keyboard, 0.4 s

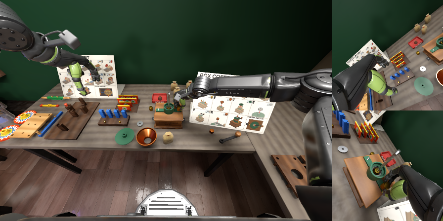R 76 447 448, 1 100 0, -51 1 86, 17, tips 14 31 124, 24 64 125, 6 62 125, -10 40 64, -21 39 58. L -285 236 357, 0 100 0, -2 0 -100, 75, tips 15 -2 125, 24 -92 125, 7 -92 126, -10 -40 66, -21 -39 60. Base. Head 0 47. Camera 559, 0 73 69, 100 0 0

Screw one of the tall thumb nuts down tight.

R> r1 e44 x16 thumb 1 3 -1 index -1 -4 0 middle 0 -2 0 ring 0 0 -2 little 0 1 -1
